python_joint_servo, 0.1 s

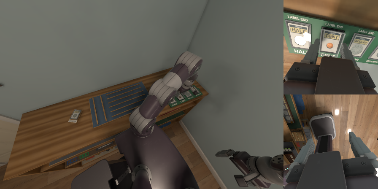R joints -3 -11 24 126 0 42 3, 304 -175 192, 0 0 -100, 0 -100 0, 94. L joints 11 46 9 89 1 36 70, 505 277 41, 0 -1 -100, 99 -14 1, 57. Torso joints 728. Base. Head 59 56. Camera -21 61 732, 29 47 -83, 85 -52 0
right.servo_j([-0.056, -0.197, 0.416, 2.195, 0.000, 0.728, 0.056])
right.gripper.move(0.094)
left.servo_j([0.200, 0.806, 0.155, 1.553, 0.018, 0.623, 1.214])
left.gripper.move(0.057)
torso.move(0.728)
base.move(0.000, 0.000, 0.000)
head.move(1.024, 0.983)

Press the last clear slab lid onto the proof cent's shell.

left.servo_j([0.201, 0.819, 0.161, 1.548, 0.018, 0.611, 1.213])
left.gripper.move(0.047)
head.move(1.023, 0.983)
